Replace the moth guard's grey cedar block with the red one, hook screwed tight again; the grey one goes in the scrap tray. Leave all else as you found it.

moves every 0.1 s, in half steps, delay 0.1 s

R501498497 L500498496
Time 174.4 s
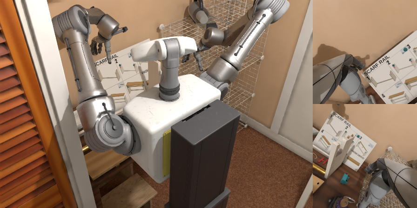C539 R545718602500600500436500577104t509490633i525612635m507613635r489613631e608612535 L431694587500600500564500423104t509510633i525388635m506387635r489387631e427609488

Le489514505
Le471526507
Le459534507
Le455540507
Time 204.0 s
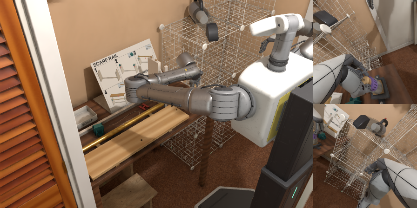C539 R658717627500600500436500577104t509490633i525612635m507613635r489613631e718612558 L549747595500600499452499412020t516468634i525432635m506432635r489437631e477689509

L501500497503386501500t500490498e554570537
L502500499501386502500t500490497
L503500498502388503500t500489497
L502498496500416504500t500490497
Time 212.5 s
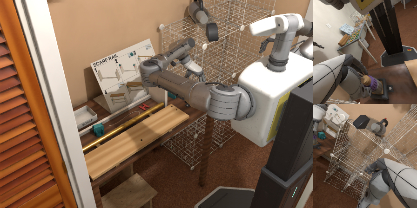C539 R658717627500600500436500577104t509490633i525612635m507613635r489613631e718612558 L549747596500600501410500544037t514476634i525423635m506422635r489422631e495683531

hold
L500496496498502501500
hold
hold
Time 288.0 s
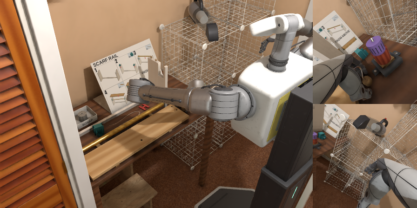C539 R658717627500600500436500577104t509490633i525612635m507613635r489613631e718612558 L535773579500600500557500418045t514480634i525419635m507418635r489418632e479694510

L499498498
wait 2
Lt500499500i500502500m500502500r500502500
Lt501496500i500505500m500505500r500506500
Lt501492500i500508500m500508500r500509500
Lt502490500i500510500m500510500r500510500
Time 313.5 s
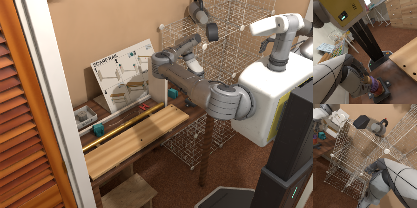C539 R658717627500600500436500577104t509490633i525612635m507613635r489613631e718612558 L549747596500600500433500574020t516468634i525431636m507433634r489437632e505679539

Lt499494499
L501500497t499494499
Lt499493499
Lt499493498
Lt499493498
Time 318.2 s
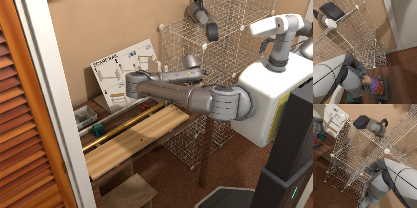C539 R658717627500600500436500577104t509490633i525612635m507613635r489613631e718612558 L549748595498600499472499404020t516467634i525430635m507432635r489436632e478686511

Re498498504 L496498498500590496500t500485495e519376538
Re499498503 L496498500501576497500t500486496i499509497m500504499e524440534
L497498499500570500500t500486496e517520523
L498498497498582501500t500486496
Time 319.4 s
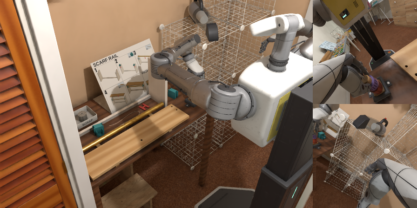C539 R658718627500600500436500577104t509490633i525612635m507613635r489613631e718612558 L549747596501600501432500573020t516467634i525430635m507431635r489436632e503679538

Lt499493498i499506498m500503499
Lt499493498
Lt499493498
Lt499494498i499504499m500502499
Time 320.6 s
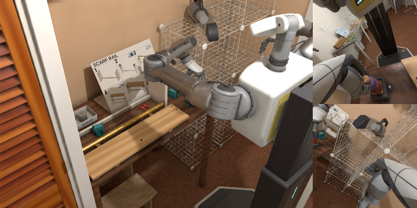C539 R658717627500600500436500577104t509490633i525612635m507613635r489613631e718612558 L549748596498600500406498534028t515471634i525426635m506427635r489432632e496679532

L500498496503388498500m500497500r500492500
L501498497504392500500e452426450
L502496496503408498500
L503496493502426496500e483452477
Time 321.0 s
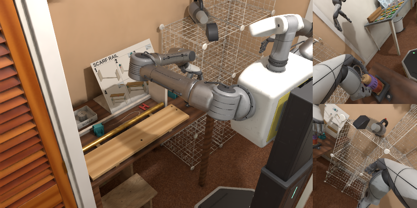C539 R658717627500600500436500577104t509490633i525612635m507613635r489613631e718612558 L548748596498600499410497458036t514475634i525423635m507422635r489423632e482669520

L505498492502434496500e471538466
L505500492503422498500e469620456
L500500496504404500500e481642460
L499496498504394500500
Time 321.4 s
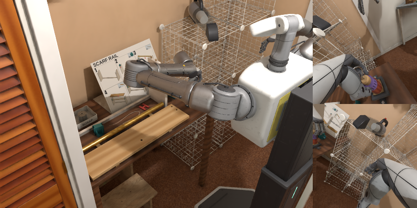C539 R658717627500600500436500577104t509490633i525612635m507613635r489613631e718612558 L549748595499600498445498416036t514475634i525423635m507422635r489422632e477673513

L503496498504390500500
L504496500504388502500
L503498501502390503500
L502498499502420503500e553534547
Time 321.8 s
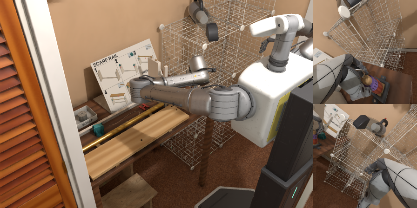C539 R658717627500600500436500577104t509490633i525612635m507613635r489613631e718612558 L549747595501600500522499402036t514475634i525423635m507422635r489422632e482694514

L502498496502464503500
hold
hold
hold
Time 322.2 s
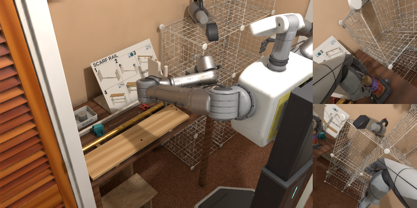C539 R658717627500600500436500577104t509490633i525612635m507613635r489613631e718611558 L549747595500600501546501411036t514475634i525423635m507422635r489422632e488699519

hold
Lt500497500i499502500m500502500r500503500
Lt501495500i499505500m500506500r500506500
Lm500505500
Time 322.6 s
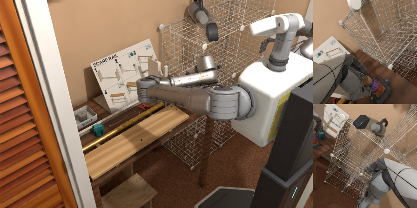C539 R658717627500600500436500577104t509490633i525612635m507613635r489613631e718611558 L549747596499600500545501411034t515474634i525424635m506424635r489424632e488699520

Lt501496500i500505500m500505500r500506500
Lt500497500i500505500m500505500
Lt500497500
Lt500499500i500501500m500500499r500502500
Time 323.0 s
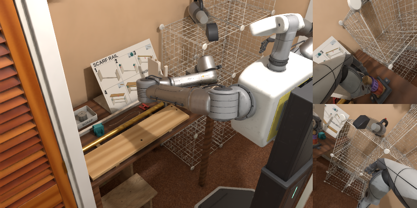C539 R658717627500600500436500577104t509490633i525612635m507613635r489613631e718611558 L549747595499600500545501411024t515469634i525430635m506430635r489431632e488699520

Lt501488497i499507498m500502499r500504500
L499498498500512500500t502478493i499512496m500504498
L499500498499554498500t502479493i499513496
L498500497499592498500t501481494i499514496m500505499r500501500
L497500495500610500500t501483495i498513496r500502500e445440454
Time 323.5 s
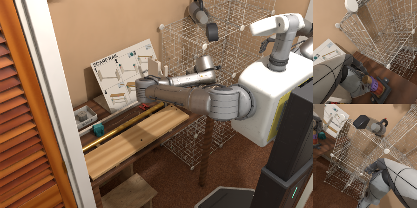C539 R658717627500600500436500577104t509490633i525612635m507613635r489613631e718611558 L549747596499600500531500405018t516466633i525431635m507432634r489435632e485697517

L497500495499614498500t501485495i498512496m500504499
L500500496498610497500t501486496i498510497m500503499
L498500497500604496500t500489497i499509498e497378518
L496498498501590497500t500490497m500502499
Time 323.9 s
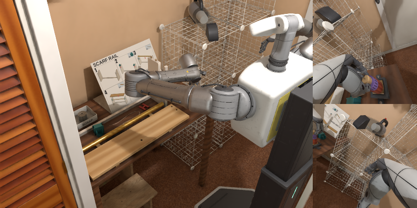C539 R658717627500600500436500577104t509490633i525612635m507613635r489613631e718612558 L549748595498600499453498412018t516466634i525431635m507433634r489437632e477681511

L496498500501574497500t500490497
L497498499499570498500t500491498i499508498e519514526
L499498498498584501500t500492498e524576527
L500500496497602499500t500492498m500502500
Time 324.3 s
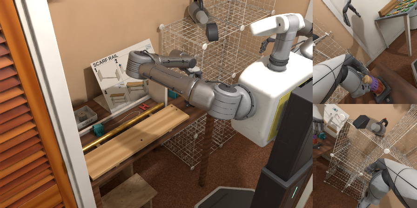C539 R658718627500600500436500577104t509490633i525612635m507613635r489613631e718612558 L549748596499600501412499453019t516467634i525430636m507432634r489437632e480667517

L501500497497612499500t500492498
L505500497497614499500t500492498i499507498
L503500498498616501500t500493498e596512584
L501500497498612501500t500494498m500501499e601490580
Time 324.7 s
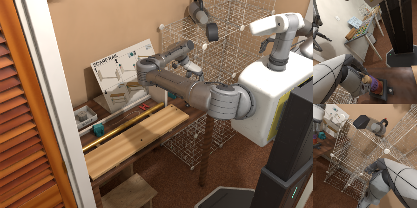C539 R658717627500600500436500577104t509490633i525612635m507613635r489613631e718611559 L549747596500600501404500527019t516467634i525430636m507432635r489437632e491680528

L501498497497578502500t500494498
Lt500493498i499508498m500502499
Lt500490497i499509497
Lt500488497i499510497m500503499
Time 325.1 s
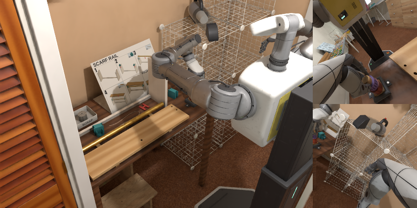C539 R658718627500600500436500577104t509490633i525612635m507613635r489613631e718611558 L549748596500600500432500574020t516467634i525431636m507432634r489437632e504679539

Lt500487497
L501498497500502500500t500487496
L501498497500500500500t500492498i499506498m500502499
L501500497500498500500t500499500i500501500m500501500
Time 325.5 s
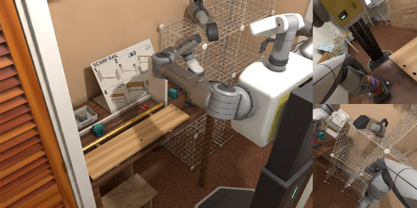C539 R658717627500600500436500577104t509490633i525612635m507613635r489613631e718611558 L549747596500600500433500574019t516467634i525431635m507433634r489437632e505679539

L500500496500496500500t500501500i500499500m500499500r500499500
L500498496500492500500
L498498497500476500500t500501500i500499500m500499500r500498500
L498498497502438499500t500501500m500499500r500498500e450498466
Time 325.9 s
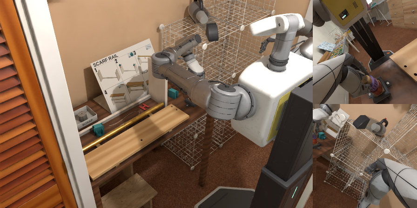C539 R658717627500600500436500577104t509490633i525612635m507613635r489613631e718611558 L549748596500600500430500572022t515469634i525429636m507432635r489436632e504679538

L498498497503406501500t499504500i500496500m500496500r500496500
L497498495502390499500t499507500i500494500m500492500r500492500e413480430
L498498494502388499500m500491500r500490500
L498496497502388499500m500495500r500491500
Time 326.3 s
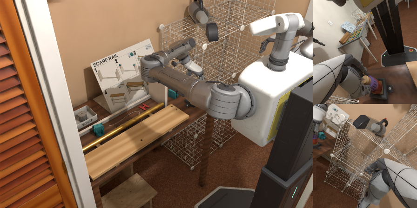C539 R658717627500600500436500577104t509490633i525612635m507613635r489613631e718611558 L549748596498600500402498521031t515473634i525425636m507427635r489431632e491676528

L501496497503396498500t500501500e458418453
L502498496505414497500m500501501
L503496493502432496500e489446483
L504498491502440496500e473524469
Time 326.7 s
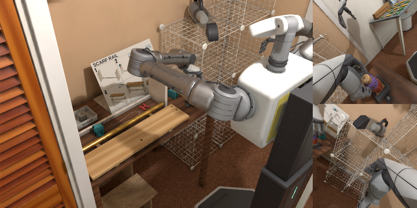C539 R658717627500600500436500577104t509490633i525612635m507613635r489613631e718612557 L548748596498600499414498450038t514476634i525423636m507422635r489422632e482661519

Re500500507 L505500492502428499500e464616454
L501502494503408501500e476654458
L497496499504394500500
L502496499504390500500
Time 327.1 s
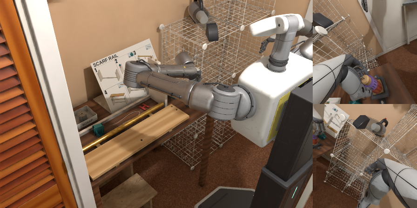C539 R658717627500600500436500577104t509490633i525612635m507613635r489613631e718612558 L549748595499600498452498413037t514476634i525423636m507422636r489422632e477677512

L504498500504388502500e544574536
L504498500504388502500
L502496499504416502500
L501498497502460503500
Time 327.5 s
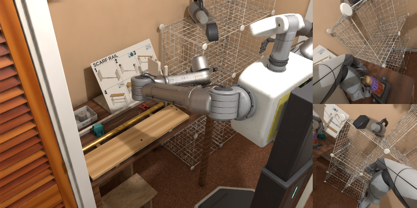C539 R658717627500600500436500577104t509490633i525612635m507613635r489613631e718612558 L549748596501600500529499404037t514476634i525423636m507422636r489422632e484695517

hold
hold
hold
hold
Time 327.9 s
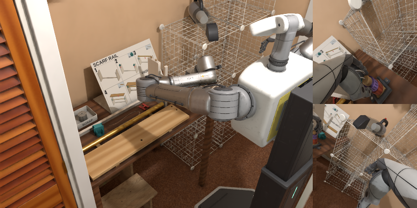C539 R658717627500600500436500577104t509490633i525612635m507613635r489613631e718612558 L549748595500600501546501411037t514476634i525423636m507422636r489422632e488697520

Lt500498501i500503500m500503500r500503500
Lt501495501i500506500m500506500r500506500
Lt501495500i500506500
Lt501494500i500506500m500506500r500506500
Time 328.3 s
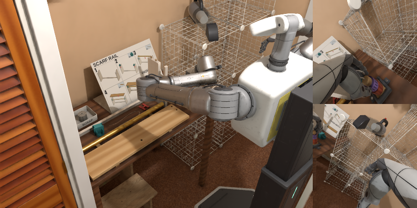C539 R658717627500600500436500577104t509490633i525612635m507613635r489613631e718612558 L549748596499600500546501411033t514474635i525426636m507425636r489425632e488697520

Lt500497499i500502499m500501499
Lt501490498i499505499m500503499r500506500
Lt501483495i499509497m500504498
Lt501488497i499507498m500503499
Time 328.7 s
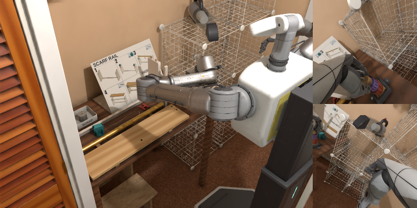C539 R658717627500600500436500577104t509490633i525612635m507613635r489613631e718612558 L549748596499600500546501411023t515469634i525430635m507430635r489432632e488697520

L501498497500510500500t500490497i499509497
L499498498499550498500t500489496i498510497e467472474
L498498497499590498500t500489497i499509498
L497498495500610500500t501487496i499510497m500503499r500501500
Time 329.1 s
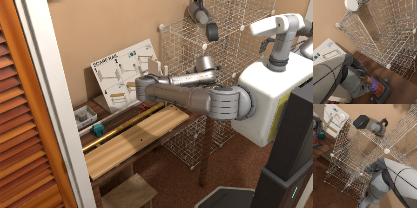C539 R658717627500600500436500577104t509490633i525612635m507613635r489613631e718612558 L549748596499600500532500405020t516467634i525430635m507432634r489435632e485695518

L497498495500612500500t501484496i499512497e459426469
L498498497499610498500t501483495i498513496m500504499
L498498497498604497500t501483495e500362522
L496498498500590496500t500485495i498513496
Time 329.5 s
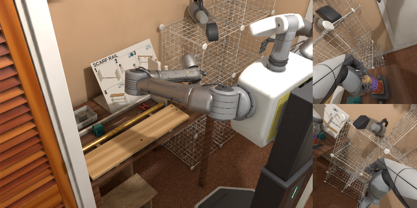C539 R658717627500600500436500577104t509490633i525612635m507613635r489613631e718612558 L549748595498600499455498411019t516466634i526430635m507432634r489436632e477679512

L494498502501574497500t500486496i498511497m500503499e527426535
Re500504504 L497498499499566498500t500487496i498510497e516516521
L498498497497576499500t500488496e512578516
L500498496497596499500t500489497
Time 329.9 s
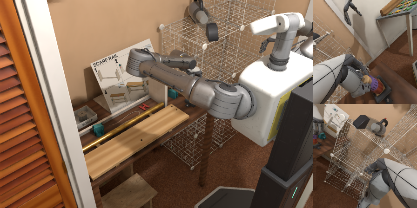C539 R658717627500600500436500577104t509490633i525612635m507613635r489613631e718611559 L549748596499600501413499450019t516466634i525430635m506432634r489436632e480665517

L500498496497610499500t500489497
L503500498497614499500t500488497
L503500498498614501500t500488496e594522580
L503498498498614501500t500488496
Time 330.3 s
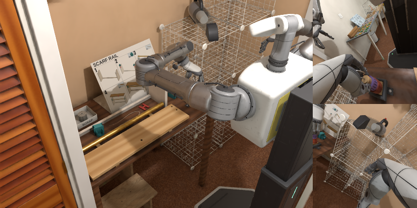C539 R658717627500600500436500577104t509490633i525612635m507613635r489613631e718612558 L548748596500600501402500522020t516467634i525430635m506432634r489436632e490679527

L502498496497590502500t499488496
L502498496497546502500t499487496i499511497
L500498496499514503500t499486496
Lt499488497i499510497
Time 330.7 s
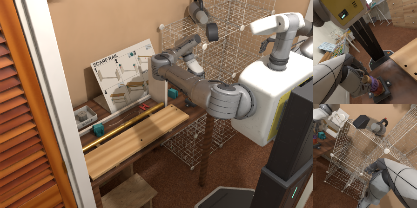C539 R658718627500600500436500577104t509490633i525612635m507613635r489613631e718611559 L549748596501600500432501573020t516467633i525430635m506432634r489436632e504681538

Lt499489497
Lt499489497
Lt499491498i499507499m500502500
L501498497500498500500t500497500i499502500m500501500
